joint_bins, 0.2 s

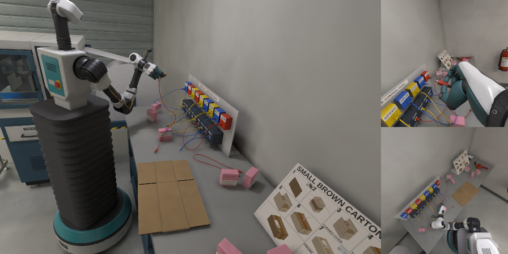R joints 32 -3 119 -88 -105 81, 353 -385 411, 42 -69 -59, -67 -68 31, 0, tips 18 36 106, 19 57 107, 7 43 65, -10 41 57, -20 38 54. Torso joints 435. Base. Camera -712 -1118 764, 79 39 -47, 48 -87 9

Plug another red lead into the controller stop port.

122 127 110 149 126 163 2 128 128 128 128 128 128 128 128 128 128 128 128 128 128 128 128 128 128 128
